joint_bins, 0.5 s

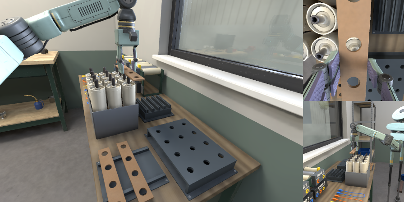R joints -24 112 74 75 71 111 83, 748 -161 256, -1 0 -100, 63 -77 0, 43. Torso joints 604. Base. Camera 181 -388 403, 88 18 -44, 22 -97 5

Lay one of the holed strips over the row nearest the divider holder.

136 125 141 69 148 131 185 85 128 128 128 128
